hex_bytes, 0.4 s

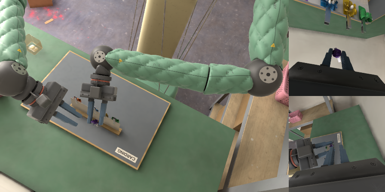R -101 671 259, 73 65 -21, -36 11 -92, 18. L -44 735 282, -5 49 -87, 96 -20 -17, 28. Camera 1749, 14 87 46, 99 -16 0

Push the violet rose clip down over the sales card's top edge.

801800801800800800D7277D7068329356BBAFDCC8
